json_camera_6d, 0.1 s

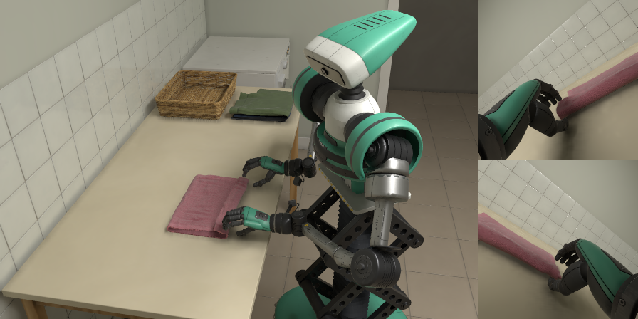R 44 72 1831, -70 56 45, -69 -70 -20, 42, tips 15 19 124, 21 75 125, 4 75 125, -12 76 121, -27 77 109. L -19 220 1592, -69 51 52, 70 66 28, 41, tips 15 -19 124, 21 -75 125, 4 -75 125, -13 -75 121, -27 -77 109. Base. Camera 1046, -4 -86 -52
{"right": {"position": [0.044, 0.072, 1.831], "rotation": [-0.207, 0.449, -0.870, -0.688, -0.698, -0.197], "gripper": 0.042, "thumb": [0.015, 0.019, 0.124], "index": [0.021, 0.075, 0.125], "middle": [0.004, 0.075, 0.125], "ring": [-0.012, 0.076, 0.121], "little": [-0.027, 0.077, 0.109]}, "left": {"position": [-0.019, 0.220, 1.592], "rotation": [0.201, -0.553, 0.809, 0.700, 0.659, 0.276], "gripper": 0.041, "thumb": [0.015, -0.019, 0.124], "index": [0.021, -0.075, 0.125], "middle": [0.004, -0.075, 0.125], "ring": [-0.013, -0.075, 0.121], "little": [-0.027, -0.077, 0.109]}, "base": [0.000, 0.000, 0.000]}

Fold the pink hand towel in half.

{"right": {"position": [0.045, 0.072, 1.830], "rotation": [-0.206, 0.449, -0.869, -0.688, -0.698, -0.197], "gripper": 0.042, "thumb": [0.015, 0.019, 0.124], "index": [0.021, 0.075, 0.125], "middle": [0.004, 0.075, 0.125], "ring": [-0.012, 0.075, 0.121], "little": [-0.027, 0.077, 0.110]}, "left": {"position": [-0.017, 0.221, 1.591], "rotation": [0.201, -0.552, 0.809, 0.700, 0.659, 0.276], "gripper": 0.041, "thumb": [0.015, -0.019, 0.124], "index": [0.020, -0.076, 0.126], "middle": [0.004, -0.075, 0.125], "ring": [-0.013, -0.075, 0.121], "little": [-0.027, -0.077, 0.109]}, "base": [0.000, 0.000, 0.000]}
